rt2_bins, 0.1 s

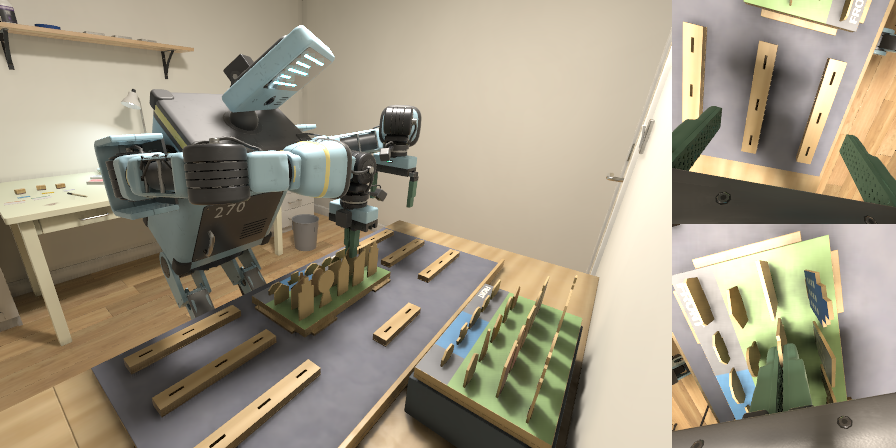R 446 69 95, 0 0 -100, 100 1 0, 2. L 425 268 185, 0 -1 -100, -100 -1 0, 110. Base. Camera 885 -500 444, -61 71 -36, 75 66 3

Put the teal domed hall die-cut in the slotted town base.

0 128 128 126 128 128 128 255 128 128 128 128 128 128 0 128 128 128
